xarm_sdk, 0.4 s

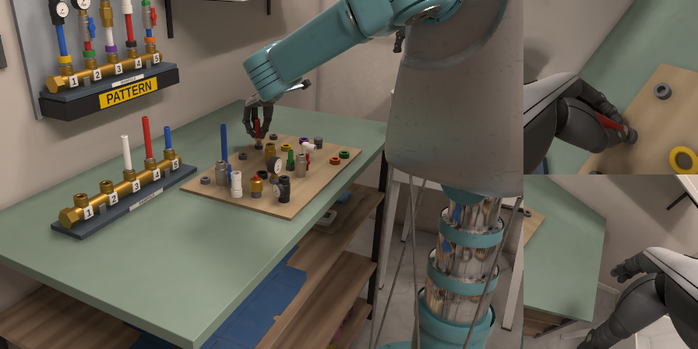R 378 -293 261, 0 0 -100, 100 0 0, 96, tips 15 -12 123, 21 106 124, 4 106 125. L 592 90 55, 0 0 -100, -100 -9 0, 7, tips 15 -37 124, 22 -58 126, 4 -58 125. Base. Camera -410 901 529, 70 -57 -42, -64 -77 -1
right.set_servo_cartesian([378.0, -292.6, 260.9, -180.0, 0.0, 90.0])
right.set_gripper_position(850)
right.move_thumb(15.0, -12.0, 123.1)
right.move_index(21.2, 105.6, 124.3)
right.move_middle(4.0, 106.3, 125.3)
left.set_servo_cartesian([591.9, 89.9, 55.2, -179.8, -0.1, -85.0])
left.set_gripper_position(58)
left.move_thumb(15.3, -36.6, 124.2)
left.move_index(21.7, -57.8, 125.6)
left.move_middle(3.6, -58.5, 125.4)
base.move(0.0, 0.0, 0.0)

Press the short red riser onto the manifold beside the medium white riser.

right.set_servo_cartesian([377.9, -292.6, 260.9, -180.0, 0.0, 90.0])
left.set_servo_cartesian([584.5, 161.5, 114.9, -180.1, -0.1, -83.8])
left.set_gripper_position(0)
left.move_thumb(16.2, -48.1, 120.3)
left.move_index(20.5, -49.6, 122.5)
left.move_middle(3.9, -55.1, 123.8)
base.move(-0.2, -0.1, 0.0)
